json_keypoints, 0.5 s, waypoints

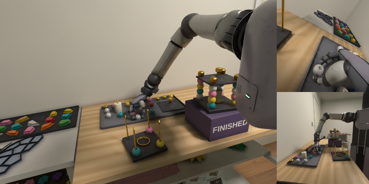R 433 -360 842, -7 33 -94, 98 20 0, 28, tips 13 19 104, 20 60 105, 5 59 105, -8 34 55. Base. Camera 255 316 1239, 22 -91 -36, -98 -20 -9
{"arm": {"points": [441.5, -400.3, 954.4, 409.7, -365.0, 841.7, 456.5, -355.3, 841.7], "thumb": [12.5, 19.0, 104.2], "index": [19.9, 59.6, 105.4], "middle": [5.3, 59.2, 105.4], "ring": [-8.3, 33.5, 55.0]}, "base": [0.0, 0.0, 0.000]}

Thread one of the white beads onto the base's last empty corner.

{"arm": {"points": [442.6, -397.6, 986.0, 420.0, -360.5, 873.2, 447.6, -354.4, 873.2], "thumb": [13.1, 27.9, 103.0], "index": [19.5, 53.7, 104.6], "middle": [5.4, 53.4, 104.2], "ring": [-8.2, 33.5, 54.0]}, "base": [0.0, 0.1, 0.000]}
